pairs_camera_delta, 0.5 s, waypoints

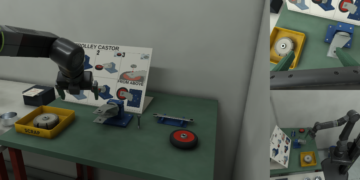R -201 22 902, -3 55 83, 100 1 4, 110. Base. Camera 518, 0 -92 -38

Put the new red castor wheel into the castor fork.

position x=+188 y=+45 z=-40 rotation rx=-1.6 ry=+16.3 rz=+6.0 | base forward=+0 left=+0 turn_left=+0.0
